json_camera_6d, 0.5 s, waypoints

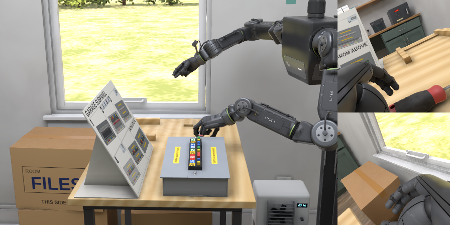R 37 -173 2161, -66 71 -26, -40 -3 92, 18, tips 13 24 104, 20 54 105, 5 55 105, -8 34 56, -18 33 50. L 135 86 1776, -26 78 57, 96 27 8, 42, tips 12 -12 104, 20 -66 105, 5 -67 106, -9 -34 56, -18 -33 50. Base. Camera 619, -1 -96 -27
{"right": {"position": [0.037, -0.173, 2.161], "rotation": [-0.643, -0.705, -0.299, -0.396, -0.028, 0.918], "gripper": 0.018, "thumb": [0.013, 0.024, 0.104], "index": [0.020, 0.054, 0.105], "middle": [0.005, 0.055, 0.105], "ring": [-0.008, 0.034, 0.056], "little": [-0.018, 0.033, 0.050]}, "left": {"position": [0.135, 0.086, 1.776], "rotation": [0.091, -0.572, 0.815, 0.960, 0.268, 0.081], "gripper": 0.042, "thumb": [0.012, -0.012, 0.104], "index": [0.020, -0.066, 0.105], "middle": [0.005, -0.067, 0.106], "ring": [-0.009, -0.034, 0.056], "little": [-0.018, -0.033, 0.050]}, "base": [0.000, 0.000, 0.000]}

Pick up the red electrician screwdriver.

{"right": {"position": [0.037, -0.173, 2.161], "rotation": [-0.643, -0.705, -0.299, -0.396, -0.028, 0.918], "gripper": 0.018, "thumb": [0.013, 0.024, 0.104], "index": [0.020, 0.054, 0.105], "middle": [0.005, 0.055, 0.105], "ring": [-0.008, 0.034, 0.056], "little": [-0.018, 0.033, 0.050]}, "left": {"position": [0.128, 0.107, 1.785], "rotation": [0.091, -0.571, 0.816, 0.960, 0.269, 0.081], "gripper": 0.041, "thumb": [0.013, -0.012, 0.104], "index": [0.021, -0.066, 0.105], "middle": [0.005, -0.066, 0.105], "ring": [-0.009, -0.034, 0.055], "little": [-0.018, -0.032, 0.050]}, "base": [0.000, 0.000, 0.000]}
